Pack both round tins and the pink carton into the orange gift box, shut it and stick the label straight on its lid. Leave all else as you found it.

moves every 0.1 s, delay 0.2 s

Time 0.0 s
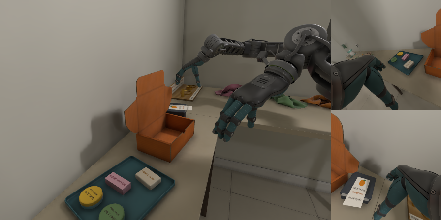C523 R530559475495599488409500541096t515488623i521606624m504606625r487607622e629521526 L542551345484599505586511549096t515512623i521394624m504394625r487393622e618545287

hold
R504499497
R511499492500499500500
R520497486
R529496480500498500500
R535495474500498500500
R539495471500498500500
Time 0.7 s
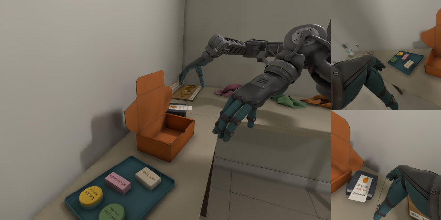C523 R536558471495599488408500540096t515488623i521606624m504606625r487607622e630521527 L542551345484599505586511549096t515512623i521394624m504394625r487393622e618545287

R538494472500498500500
R535495475500498499500
R527496481500498499500
R518497487
R510498493
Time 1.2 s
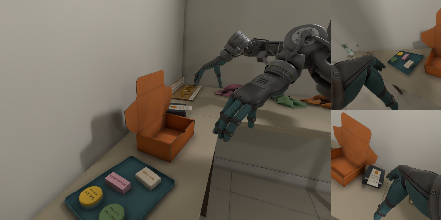C523 R555556458495599488407500537096t515488623i521606624m504606625r487607622e633520530 L542551345484599505586511549096t515512623i521394624m504394625r487393622e618545287

hold
R501500499
hold
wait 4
Re501500500 Le503498500
L500501500
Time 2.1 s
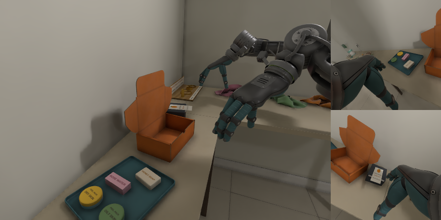C523 R558555455496599488407500536096t515488623i521606624m504606625r487607622e633520530 L542551345484599505586511549096t515512623i521394624m504394625r487393622e618545287

R500501499e501496501 Le505495500
Re501495501 Le506494500
Re501493501 Le506492500
Re502494501 Le507492500
Re502493501 Le507491500
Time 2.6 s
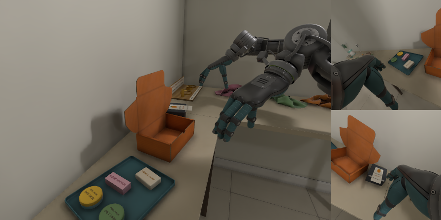C523 R558555455496599488407500536096t515488623i521606624m504606625r487607622e633518530 L542551345485599505586511549096t515512623i521394624m504394625r487393622e620543287

Re502491501 Le508489500
Re502491501 Le509489500
Re502490501 Le509487500
Re502490501 Le510486500
Re502489501 Le510484500
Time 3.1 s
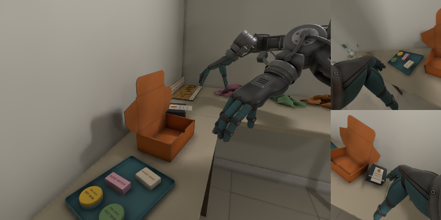C523 R558555455495599488407500536096t515488623i521606624m504606625r487607622e633514530 L542551345485599505586511549096t515512623i521394624m504394625r487393622e624538287

Re502488500 Le510483500
Re502488500 Le509482500
Re502488500 Le509481500
Re502487500 Le509479500
R500501500e502487499 Le508478500
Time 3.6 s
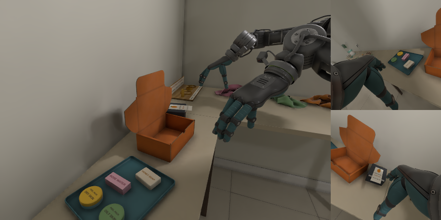C523 R558555455496599488407500536096t515488623i521606624m504606625r487607622e634508530 L542551345484599504586511549096t515512623i521394624m504394625r487393622e628529287

Re502486499 Le507478500
Re502486499 L500500500e507478500
Re502486499 L501500500e506478500
Re502487498 Le505478500
R500500500500499500500e502487498 Le504478500
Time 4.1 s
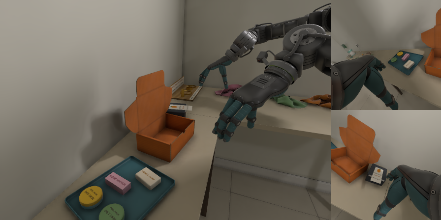C523 R558556455496599488407500536096t515488623i521606624m504606625r487607622e635502529 L542551345485599504587511549096t515512623i521394624m504394625r487393622e632519287

Re502487498 Le503479501
Re502487498 Le503479501
Re501487497 Le502479501
Re501487497 Le502479501
Re501487496 Le502480501
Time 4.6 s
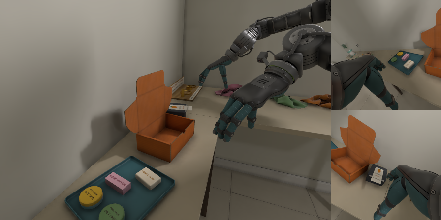C523 R558555455496599488406500535096t515488623i521606624m504606625r487607622e636495528 L542551345484599504587512549096t515512623i521394624m504394625r487393622e634508287

Re501488496 Le501481502
R501500500e501489497 Le501483502
Re501489497 L500499500e501485502
Re501490497 Le501486502
Re501491497 Le501487502
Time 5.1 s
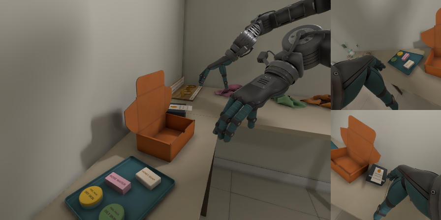C523 R558555455496599488406500535096t515488623i521606624m504606625r487607622e636489526 L542551345484599504587512549096t515512623i521394624m504394625r487393622e634498288

Re501492497 L500500499e501489502
Re500493497 Le501491502
Re500493498 Le501492502
R500499500e500494498 L500499500e501493501
Re500495498 Le501494501
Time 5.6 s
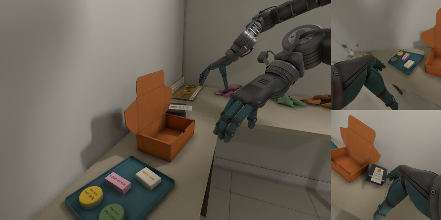C523 R558556455496599488406500535096t515488623i521606624m504606625r487607622e637484524 L542551345485599504587511549096t515512623i521394624m504394625r487393622e634492289

hold
Re500497499 L500499500e500497501
Le500497500
hold
hold
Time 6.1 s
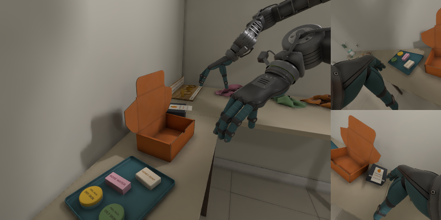C523 R558555455496599488406500535096t515488623i521606624m504606625r487607622e637482523 L542551345484599504587512549096t515512623i521394624m504394625r487393622e635489290

hold
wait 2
R501499501
R502499501 L501500501 B501500501
R503500501500501500500 B503500502
R503500501 L502500502 B504500503
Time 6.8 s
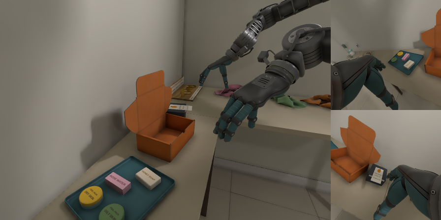C523 R558555455495599488406500535096t515488623i521606624m504606625r487607622e637481523 L542551345484599504587512549096t515512623i521394624m504394625r487393622e634489290

R504500501 L502499502501501500500 B504500503
R505500501500501500500 L503500502 B504500504
R507500501 L503500501500501500500 B505500504
R507500501500501500500 L502500502 B506500505
R507499503500501500500 L503499503500501500500 B507500505
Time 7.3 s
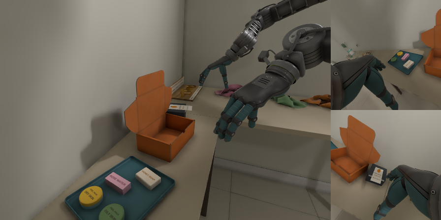C523 R558555455495599488407500536096t515488623i521606624m504606625r487607622e635482525 L543551345485599505586511549096t515512623i521394624m504394625r487393622e635489290

R509500502 L504500503500501500500 B507500506
R509500502500501500500 L504500503500502500500 B508500507
R510500502500502500500 L505500504 B509500508
R510499503 L505499504500502500500 B509500508
R511500503500502500500 L505500504 B510500508
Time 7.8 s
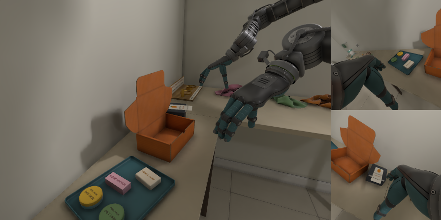C523 R558555455495599488406500535096t515488623i521606624m504606625r487607622e632482527 L543551345484599505587511549096t515512623i521394624m504394625r487393622e635489290

R513500503 L505500503500502500500 B511500508
R513500503500502500500 L505500503500502500500 B512500509
R513500503500502500500 L505499504500502500500 B512500510
R515501503500502499500 L507500505500502500500 B512500511
R515500502500502500500 L507500505500502500500 B513500511
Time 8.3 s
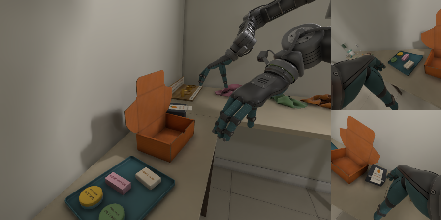C523 R558555456495599488407500536096t515488623i521606624m504606625r487607622e627482531 L542551345484599505587512549096t515512623i521394624m504394625r487393622e635488291

R515499503500502500500 L507501504500502500500 B513499511
R516500503500502500500 L507500504500502500500 B514499511
R517500504500503500500 L508500505500503500500 B515499512
R517500502500503500500 L507500504500503500500e501494497 B516499513
R516499503500503500500e503497504 L507500504 B516499513
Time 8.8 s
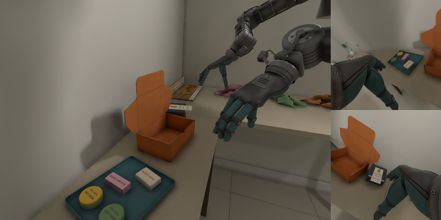C523 R558555456495599488406500535096t515488623i521606624m504606625r487607622e619483534 L542551346484599505586511549096t515512623i521394624m504394625r487393622e636487292

R518500502e499492504 L508500505500502499500 B516499513
R518500502500502500500e495488503 L508500504500503500500 B516498513
R518500502500503500500e494489502 L507500504500503500500 B516498514
R519500503500503500500e494489501 L508500505500503500500 B517498514
R519500501500503499500e494489500 L508499504500503500500 B517498514
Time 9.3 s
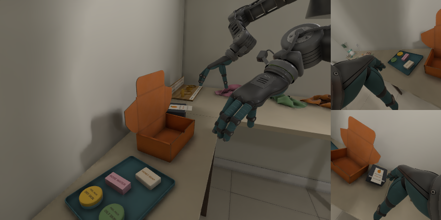C523 R558555456495599488406500535096t515488623i521606624m504606625r487607622e608481537 L542551345484599505587512549096t515512623i521394624m504394625r487393622e635485293

R519499502500503499500e493488499 L508500504500503500500 B518498514
R520500502500503500500e493490498 L509500504500503500500 B518497515
R520500501500503500500e492491497 L508500503500503500500 B518497515
R520500502500503500500e493493496 L509500505500503500500 B518497515
R519500501500503500500e493493495 L508500503500503500500 B518497515
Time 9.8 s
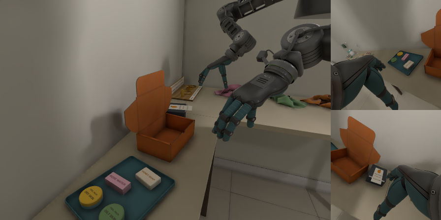C523 R558555455495599488407500536096t515488623i521606624m504606625r487607622e590476538 L542550345484599504587512549096t515512623i521394624m504394625r487393622e636483295

R520500501500503499500e493494494 L508500503500503500500 B519496515
R520500502500503499500e494496494 L509500503500503500500 B519496515
R520500501500503500500e494498493 L508500503500503500500 B519496515
R520500501500503500500e494498492 L509500503500503500500 B518496515
R520500500500503500500e495501491 L508500503500503500500 B518496515
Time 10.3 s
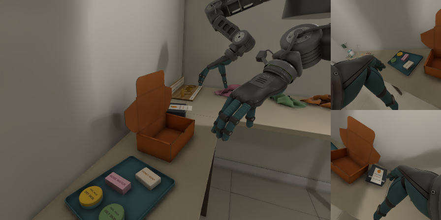C523 R557555456495599488407500536096t515488623i521606624m504606625r487607622e572473536 L542551346484599504587512549096t515512623i521394624m504394625r487393622e638480298

R520500501500503500500e496503492 L508500503500503500500 B518496515
R520500500500503500500e496504491 L508500502500503500500 B518495515
R520500500501503499500e497506490 L508500502501503500500 B518495515
R520500500501503499500e498507491 L508500502501503500500 B518495515
R518501499500503500500e499508491 L507500500500503500500 B518495515
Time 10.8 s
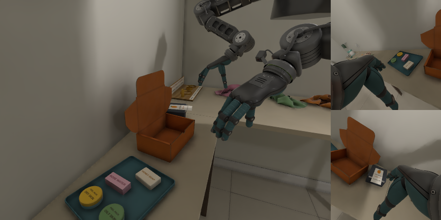C523 R557555456495599488407500536096t515488623i521606624m504606625r487607622e556473532 L541551346484599504587512549096t515512623i521394624m504394625r487393622e639477301

R518501500500503500500e499508491 L507500501500503500500 B518495515
R519500500500503500500e499510490 L508500502500503500500 B517495515
R518499498500503500500e500511490 L507500501500503500500 B517494514
R518500499e501511491 L507500502e514501508 B516494514
R517500500500502500500e502511491 L506500502500502500500e520507515 B516495514
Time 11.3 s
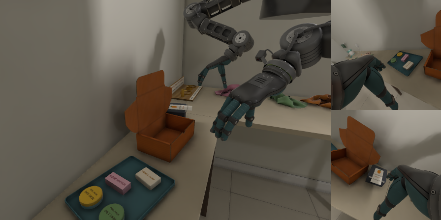C523 R557555456495599488407500536096t515488623i521606624m504606625r487607622e541477526 L541550345484599505587512549096t515512623i521394624m504394625r487393622e641474306

R517500499500503500500e502511491 L506500501500503500500e524510520 B516495514
R517500498500503500500 L507500500500503500500e524509522 B515494513
R515500499500503500500 L506499501500503500500e522509523 B515494513
R516501500 L506500501500502500500e520509523 B514495512
R515500497500502500500 L505499498500502500500e518508523 B514495512
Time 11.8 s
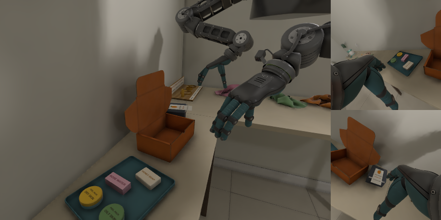C523 R557555456495599488407500536096t515488623i521606624m504606625r487607622e530483521 L541551346484599505586511549096t515512623i521394624m504394625r487393622e648476318

R514500499500502500500e502509488 L505500499500502500500e516507522 B513494512
R514500499500503499500e499504483 L505501500500502500500e514506521 B513494512
R513500499e496499478 L504500500500502500500e512505520 B512495511
R512500497500502500500e494495473 L504499499500502500500e511504519 B511495510
R512500498500502500500e493491468 L504500500500502500500e510504518 B511495510
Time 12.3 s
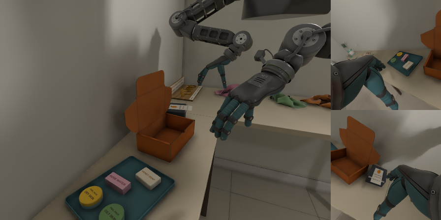C523 R557555456496599488406500535096t515488623i521606624m504606625r487607622e521488515 L541551346485599505586511549096t515512623i521394624m504394625r487393622e655480334

R511500499500502500500e494490468 L504501501500502500500e508503517 B511495509
R509500498500502500500e497493473 L503500498500502500500e507503516 B510495509
R510500499e499496478 L504499499500502500500e507502514 B509496508
R511500500e500498480 L505500500e506502513 B508496508
R508500497500502500500e501498482 L502500499500501500500e504503511 B508496507
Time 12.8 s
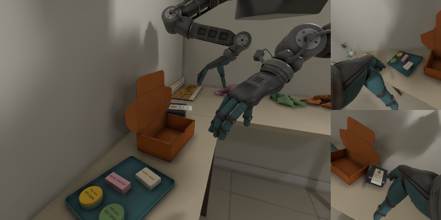C523 R556555456495599488407500536096t515488623i521606624m504606625r487607622e511484500 L541551346485599505586511549096t515512623i521394624m504394625r487393622e657482347

R507500499e502498484 L502500501500501500500e504502511 B508496507
R507500498e502498486 L502500499500502500500e503501510 B507497506
R507500499500501500500e502498487 L502500499e503502508 B506497506
R507500500e502499489 L503500499500501500500e503501507 B505497505
R505500499e502499491 Le502502506 B505497505
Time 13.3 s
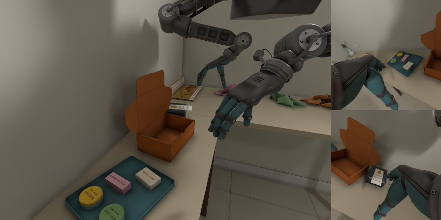C523 R556555456495599488406500535096t515488623i521606624m504606625r487607622e506483490 L540551346485599505587511549096t515512623i521394624m504394625r487393622e658483356

R504500499500501499500e502499493 L502500500 B504498504
R503500499e501499494 L501500500500501500500e501501504 B503499503
R503500499e502500495 Le501500504 B502499502
R503500500e502500496 L501500500 B502499502
hold
